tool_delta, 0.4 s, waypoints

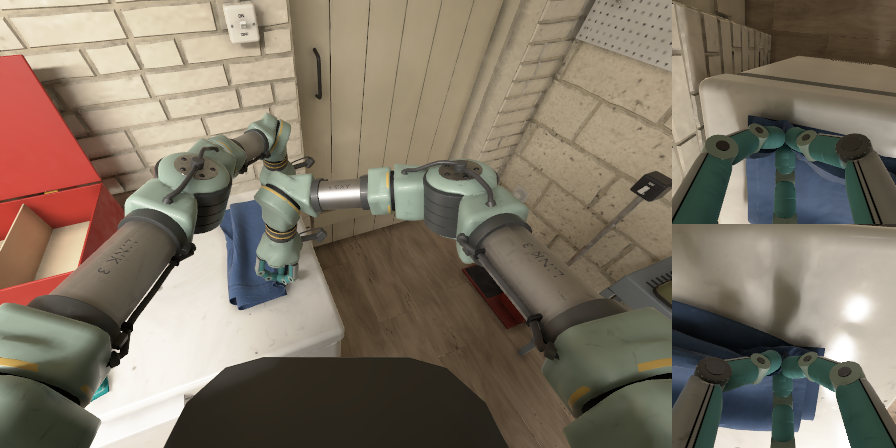R -131 575 351, -16 98 -5, -11 -7 -99, 0, tips 0 -11 145, 3 4 141, -7 2 143. L -156 574 609, -6 98 19, 82 16 -55, 2, tips 0 10 144, 8 -3 144, -7 -3 142. Base. Head 0 48. Camera 602, 0 75 66, 100 0 0

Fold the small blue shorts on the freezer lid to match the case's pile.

R500502500500500500535t500481502i522511505m481513504 L501498500500500500533t500520503i518488503m482488504 B500500500
